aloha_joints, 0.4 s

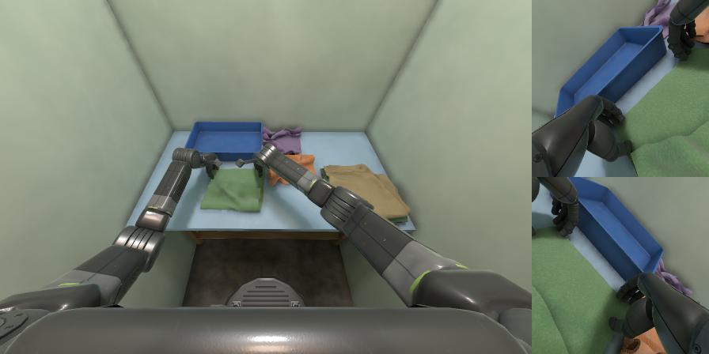R joints 52 -1 -60 49 23 -52 34, 603 35 23, 0 0 -100, 96 27 0, 35, tips 15 22 124, 21 72 126, 4 72 125, -13 73 122, -27 75 110. L joints 33 18 -19 68 25 -59 0, 599 244 23, 0 0 -100, -99 17 0, 37, tips 15 -21 125, 21 -72 125, 4 -73 125, -13 -73 122, -27 -75 109. Torso joints 379. Base. Head 0 52. Camera 69 2 664, 61 0 -79, 0 -100 0
[0.577, 0.310, -0.325, 1.183, 0.434, -1.024, -0.007, 0.38, 0.015, -0.021, 0.125, 0.021, -0.072, 0.125, 0.004, -0.073, 0.125, -0.013, -0.073, 0.122, -0.027, -0.075, 0.109, 0.906, -0.021, -1.048, 0.850, 0.402, -0.902, 0.593, 0.37, 0.015, 0.022, 0.124, 0.021, 0.072, 0.126, 0.004, 0.072, 0.125, -0.013, 0.073, 0.122, -0.027, 0.075, 0.110, 0.379, 0.000, 0.000, 0.000, 0.000, 0.906]

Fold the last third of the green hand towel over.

[0.577, 0.301, -0.328, 1.142, 0.433, -0.989, -0.018, 0.38, 0.015, -0.021, 0.125, 0.021, -0.072, 0.125, 0.004, -0.072, 0.125, -0.013, -0.073, 0.122, -0.027, -0.075, 0.109, 0.902, -0.026, -1.067, 0.812, 0.411, -0.850, 0.590, 0.37, 0.015, 0.022, 0.124, 0.021, 0.072, 0.126, 0.004, 0.072, 0.125, -0.013, 0.073, 0.122, -0.027, 0.075, 0.110, 0.380, 0.000, 0.000, 0.000, -0.001, 0.906]
